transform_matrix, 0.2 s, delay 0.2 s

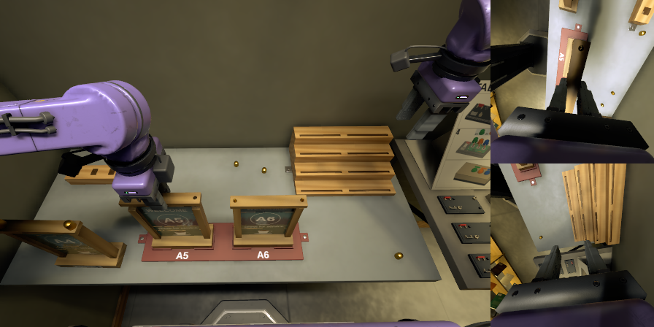R 468 -347 302, 0 0 -100, 100 0 0, 46. L 339 158 245, 0 0 -100, 100 -1 0, 23. Head -1 54. Camera 123 -1 655, 58 -1 -81, -2 -100 0
right matrix: 0.005 1.000 -0.001 0.468 1.000 -0.005 -0.003 -0.347 -0.003 -0.001 -1.000 0.302; gripper: 0.046
left matrix: 0.007 1.000 0.000 0.339 1.000 -0.007 -0.003 0.158 -0.003 0.000 -1.000 0.245; gripper: 0.023
head: -0.016 0.951

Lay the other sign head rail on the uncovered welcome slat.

right matrix: 0.005 1.000 0.000 0.468 1.000 -0.005 -0.003 -0.346 -0.003 0.000 -1.000 0.303
left matrix: 0.008 1.000 -0.003 0.339 1.000 -0.008 -0.009 0.158 -0.009 -0.003 -1.000 0.239; gripper: 0.000
